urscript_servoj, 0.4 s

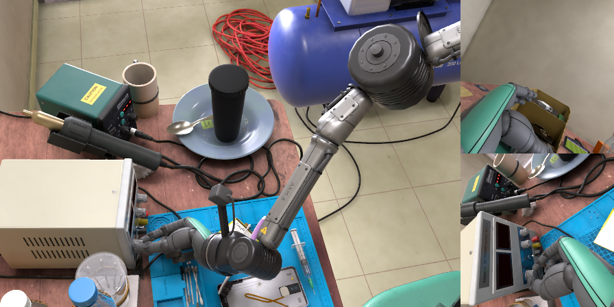R joints 36 44 -62 53 6 -67 -134, 495 -581 62, 71 -63 -30, -66 -47 -59, 3, tips 15 33 124, 16 59 126, 6 44 74, -10 41 66, -22 39 59. L joints 6 26 -37 92 35 15 54, 502 22 209, 42 -89 -19, -86 -32 -41, 96, tips 15 12 123, 21 -106 124, 4 -106 125, -13 -107 122, -28 -104 102. Torso joints 374. Camera 700 -223 855, -45 -39 -80, -68 73 3
servoj([0.6317, 0.7657, -1.0906, 0.9311, 0.1105, -1.1721, -2.3397]) # right
rq_move(246) # right
set_thumb([0.015, 0.033, 0.124]) # right
set_index([0.016, 0.059, 0.126]) # right
set_middle([0.006, 0.044, 0.074]) # right
set_ring([-0.010, 0.041, 0.066]) # right
set_little([-0.022, 0.039, 0.059]) # right
servoj([0.1111, 0.4584, -0.6456, 1.5995, 0.6075, 0.2689, 0.9338]) # left
rq_move(0) # left
set_thumb([0.015, 0.012, 0.123]) # left
set_index([0.021, -0.106, 0.124]) # left
set_middle([0.004, -0.106, 0.125]) # left
set_ring([-0.013, -0.107, 0.122]) # left
set_little([-0.028, -0.104, 0.102]) # left
set_torso([0.374])

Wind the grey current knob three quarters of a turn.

servoj([0.5529, 0.8577, -1.0093, 1.0591, 0.1532, -1.0379, -2.1572]) # right
rq_move(255) # right
set_thumb([0.019, 0.063, 0.111]) # right
set_index([0.021, 0.031, 0.111]) # right
set_middle([0.006, 0.044, 0.071]) # right
set_ring([-0.010, 0.041, 0.063]) # right
set_little([-0.021, 0.040, 0.056]) # right
servoj([0.1097, 0.4587, -0.6449, 1.6011, 0.6075, 0.2688, 0.9332]) # left
